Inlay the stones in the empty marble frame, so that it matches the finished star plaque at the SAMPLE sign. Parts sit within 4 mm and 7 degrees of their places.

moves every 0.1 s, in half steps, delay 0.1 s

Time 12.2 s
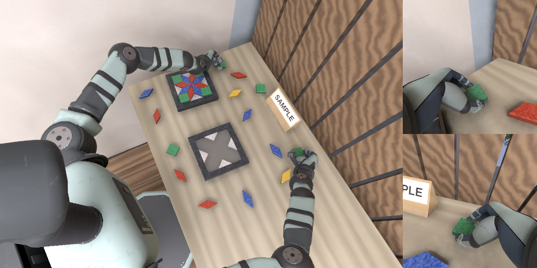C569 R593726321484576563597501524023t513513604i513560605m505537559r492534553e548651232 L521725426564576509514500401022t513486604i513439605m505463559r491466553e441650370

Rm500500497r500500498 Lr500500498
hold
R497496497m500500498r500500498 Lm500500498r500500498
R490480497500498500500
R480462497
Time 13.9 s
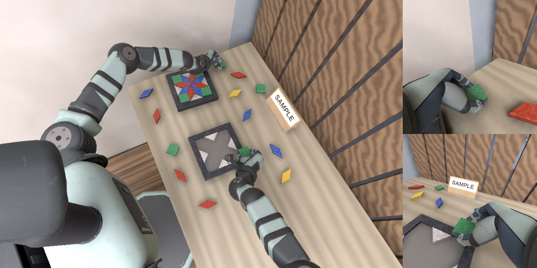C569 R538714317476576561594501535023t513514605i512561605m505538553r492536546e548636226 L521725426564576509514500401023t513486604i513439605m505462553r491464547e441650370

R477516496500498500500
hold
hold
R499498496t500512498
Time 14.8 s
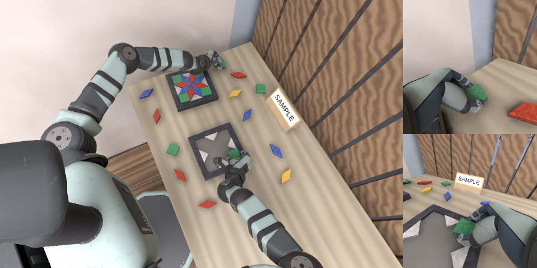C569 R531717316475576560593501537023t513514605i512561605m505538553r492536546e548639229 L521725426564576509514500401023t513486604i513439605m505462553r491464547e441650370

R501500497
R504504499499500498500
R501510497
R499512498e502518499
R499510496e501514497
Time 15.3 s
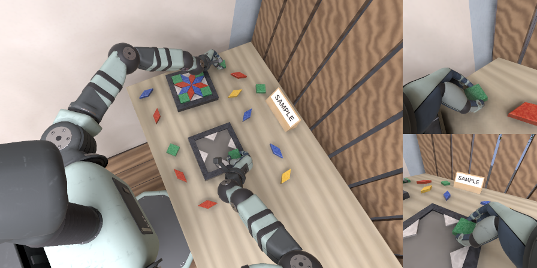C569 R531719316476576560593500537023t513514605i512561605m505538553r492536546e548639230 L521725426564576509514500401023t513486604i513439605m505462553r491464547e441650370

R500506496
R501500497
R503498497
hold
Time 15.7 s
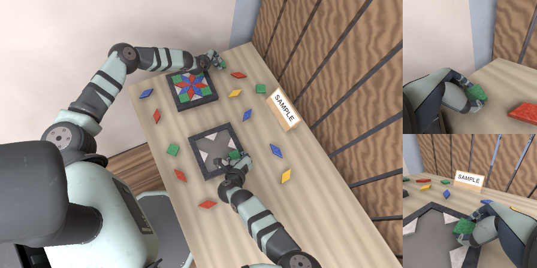C569 R532720316476576560593500537023t513514605i512561605m505538553r492536546e548641229 L521725426564576509514500401023t513486604i513439605m505462553r491464547e441650370

hold
hold
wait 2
R499500498t500506499i501494499 L499482496
Rt500501500i500499500 L500462494500502500500
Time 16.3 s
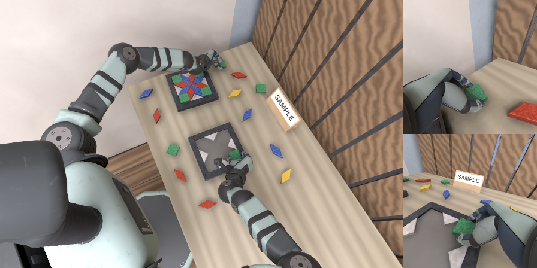C569 R532720316476576560593500537023t513514605i512561605m505538553r492536546e548641229 L521725426564576509514500401023t513486604i513439605m505462553r491464547e441650370

R499500496t500499500i500501500 L500438483500506500500
R499500496i500501500 L498428467500514500500
Ri500501500 L498444443500524500500
R499494496500498500500t500499500i500502500 L500468425500534500500
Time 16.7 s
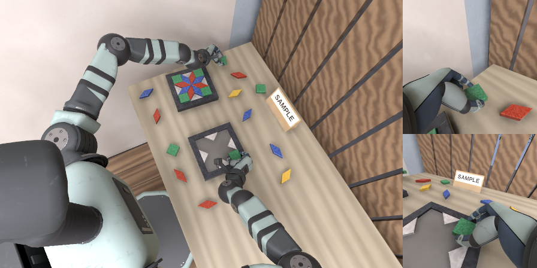C569 R532720316476576560593500537026t512512605i513562605m505538553r492536546e548641229 L521713421565576505507500400023t513486604i513439605m505462553r491464547e436642371

R495476498t501495500i500506500 L502486416500538500500
R489458500500496500500t500493500i500510500m500499504r500499504 L503494411500540500500e466498506
R469454503500488500500t500491500i500511500m500498506 L502498409500540500500
R445462506499478498500t500495500m500499506r500499504 L499498408500542500500
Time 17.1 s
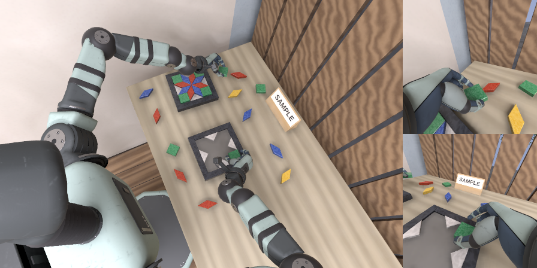C569 R530715316474576559592500539034t513507605i513570605m505537555r492535548e548638228 L522711403563576487479500402023t513486604i513439605m505462553r491464547e427638373

R422480508497470499500m500500505r500499505 L500496410499542498500
R412492510497464499500m500500504r500499505 L502496409499540498500
R404498513497462499500 L502498409500540500500
R404498513499462498500e491510533 L504498409500542500500t500488498r500499500
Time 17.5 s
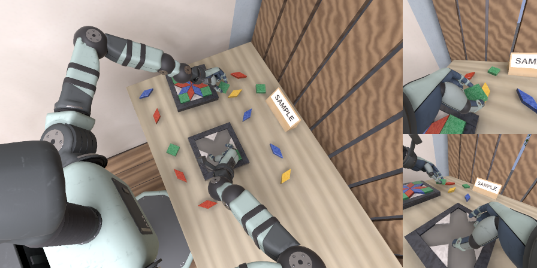C569 R514711318463578551581500559040t513503605i512575605m505536562r492534554e547634232 L522711384557576469452500412023t513486604i513439605m505462553r491464547e422638373

R404498511499462498500 L504498409500540500500
R405500510499462498500 L502498409500540500500
R404498513499462498500 L502498409500540500500
R406498512497464499500 L504498409500542500500e515502499
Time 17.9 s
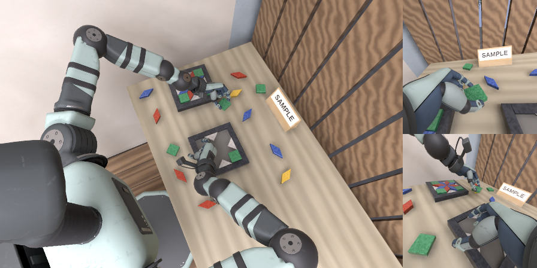C569 R493711321451579538561500579040t513503605i512575605m505536562r492534555e544635240 L522711365545576454428500430023t512486604i512439605m505462553r491464547e422637373

R412498510497466499500 L504498409500540500500
R422500508499470498500 L505500411500538500500
R446506505499478498500 L504506421500534500500
R469516503500488500500 L502516437500528500500
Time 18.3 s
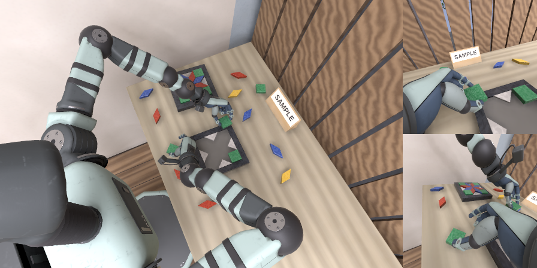C569 R476712323445580525541500591040t513503605i513575605m505536562r492534555e539635250 L522711346530576443412500453023t512486604i512439605m505462553r491464547e426637373

R487532499500494500500 L500528460500518500500
R495544498 L499532481
R499540498 L500522494
R499528498
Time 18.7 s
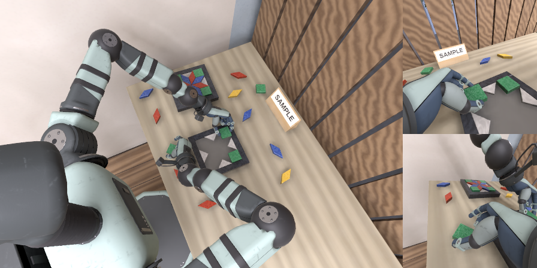C569 R473719324444580522538501593040t513503605i513575605m505536562r492534555e537640254 L522717339524576440407500463023t512486604i512439605m505462553r491464547e431639372

L499498496500500500500
hold
R501500497 L499498498
R501500497
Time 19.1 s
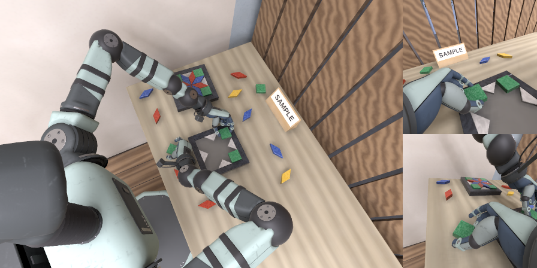C569 R473721324444580522538500593040t513503605i513575605m505536562r492534555e537643254 L522717339524576440407500463023t512486604i512439605m505462553r491464547e432640372

hold
hold
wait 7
R499508498500502500500t500502500i500496500 L499502496502498499500
R499516498t500506500i500493500 L498506494502496499500
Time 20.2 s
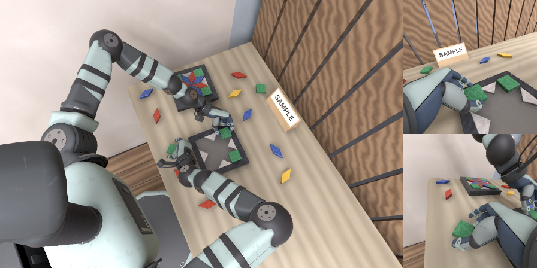C569 R473722324444580522538500593040t513503605i513575605m505536562r492534555e537643254 L522718339524576440407500463023t512486604i512439605m505462553r491464547e432640372

R499518498t500509500i500490500 L498510494
R499514498t500510500i500489500 L499512496
Rt500509500i500495500 L499510498
Rt500508500i500495500 L499506498
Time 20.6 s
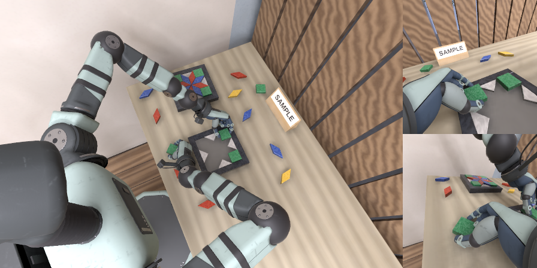C569 R473725324444580523539501592025t513512605i513564605m505536562r492534555e537646255 L522720339525576440408500462023t512486604i512439605m505462553r491464547e432641372

Rt500500499 L500502500t502489499
Rt500503499i501491499m500500498r500500498
Rt501507498i502487497m500500497 L502500499
Rt501509499i501490498r500500497
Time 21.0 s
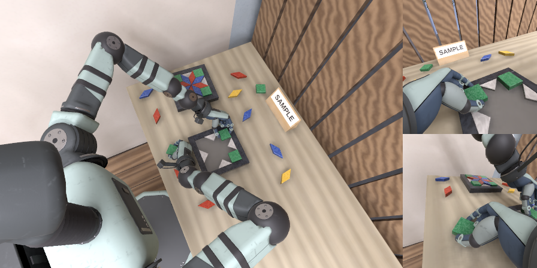C569 R473725324444580523539501592023t513513604i513561605m505536561r492534554e537647255 L522721339525576440408500462023t513487605i513440605m505462553r491464547e433642372

Rt501513498i501489497m500500497 Lt500487498
Ri501490498m500500497r500500498
Rr500500498
Ri501489498m500500497r500500498
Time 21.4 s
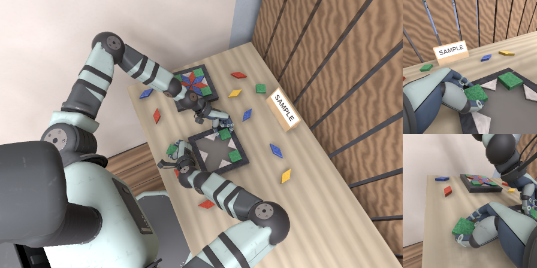C569 R473725324444580523539501592023t513513604i513560605m505536557r492534552e537647255 L523721339525576440408500462023t512487605i513440605m505462553r491464547e433642372

hold
Rm500500497r500500498
R501496497 Lt501491499i501508499
R503486497 Lt500497500i500503500
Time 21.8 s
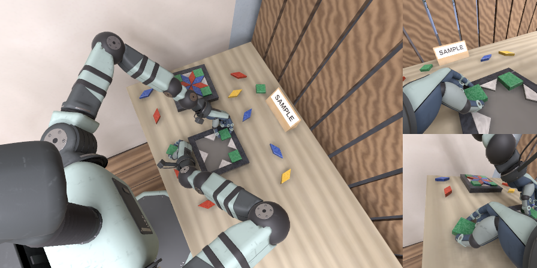C569 R473725324444580523539501592022t513513604i512560605m505536554r492534549e537647255 L523721339525576440408500462023t512487605i513440605m505462553r491464547e433642372

R507470495500496500500m500501499r500501499e510480486 L499500498t500501500i500499500
R520448490500488500500
R532436484500480500500 Li500499500
R545448479500472500500 Lt500501500i500498500
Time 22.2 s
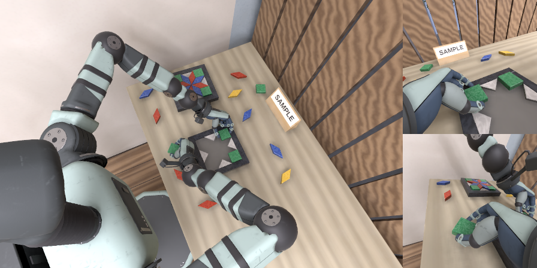C569 R476718323443580520533501594023t513513604i512560605m505537553r492535548e539642252 L522721340525576440408500462025t512489605i513439605m505462553r491464547e433641372

R554468478501466502500r500501499 L499496498t500503500i499496500
R558486478501464502500 L502476499500498500500t501506500i500490500m500501503r500501502
R560494477500464500500 L506454504500494500500t501508500i500487500m500501506r500502505
R559498475500464500500 L515450518500486500500m500501506r500502506e487478501
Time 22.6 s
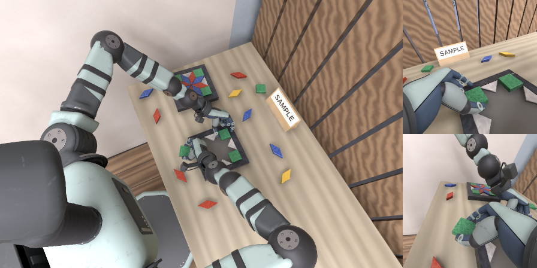C569 R487712318440580505510501600023t513514604i512560605m505537553r492536547e543634242 L523718340526576441408500461032t512493605i513432606m505463554r491464548e432640372

R555498475500464500500 L524464534500478500500t500503500m500500505r500502505
R557500474500464500500 L535480549500470500500m500500504r500501504
R555500477500466500500 L543492557500464500500
R554510478500468500500 L543500558500460500500t500499500r500500502
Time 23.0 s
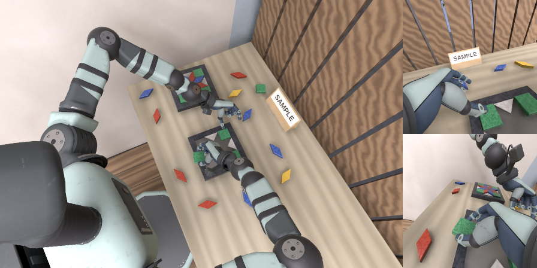C569 R499712313440580490484500599023t513514604i512560605m505537553r492536547e545632237 L529711349536576446417500445040t513497605i513425605m505464561r492467554e431637372

R548518480500470500500 L543500558499460498500m500500501
R532524484500476500500 L543498558499460498500
R519524488500484500500 L543498558500460500500
R508514493 L543498557500460500500
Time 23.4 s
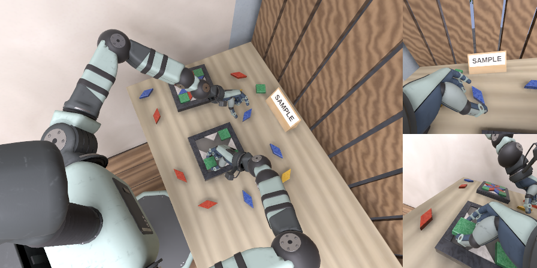C569 R509716309443580479465500594023t513514604i512560605m505537553r492536547e544634239 L539712362550576458436500423039t513496605i513425605m505464562r492467555e438638370

L545498558500460500500
L545496558502460499500e552520480
L543498558502460499500e555520475
L543500558500460500500e563520468
